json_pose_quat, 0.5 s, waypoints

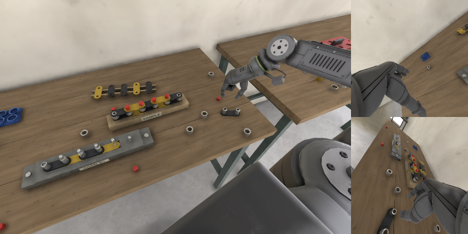R 373 -441 107, 0 0 -100, 68 73 0, 21, tips 13 16 105, 13 63 105, 6 37 63, -8 34 56, -18 32 50. L 475 400 302, 0 0 -100, -100 0 0, 81, tips 13 10 103, 18 -89 104, 3 -90 105, -11 -90 102, -24 -88 86. Base. Head -33 51. Camera 115 -41 526, 52 -34 -78, -54 -84 0
{"right": {"position": [0.373, -0.441, 0.107], "rotation": [0.001, 0.365, 0.931, -0.001], "gripper": 0.021, "thumb": [0.013, 0.016, 0.105], "index": [0.013, 0.063, 0.105], "middle": [0.006, 0.037, 0.063], "ring": [-0.008, 0.034, 0.056], "little": [-0.018, 0.032, 0.050]}, "left": {"position": [0.475, 0.400, 0.302], "rotation": [0.001, 0.707, -0.707, -0.001], "gripper": 0.081, "thumb": [0.013, 0.010, 0.103], "index": [0.018, -0.089, 0.104], "middle": [0.003, -0.090, 0.105], "ring": [-0.011, -0.090, 0.102], "little": [-0.024, -0.088, 0.086]}, "base": [0.000, 0.000, 0.000], "head": [-0.574, 0.895]}

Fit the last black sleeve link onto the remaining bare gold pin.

{"right": {"position": [0.364, -0.466, 0.050], "rotation": [0.000, 0.309, 0.951, 0.002], "gripper": 0.055, "thumb": [0.013, -0.007, 0.105], "index": [0.013, 0.086, 0.105], "middle": [0.005, 0.037, 0.063]}, "left": {"position": [0.476, 0.400, 0.302]}}
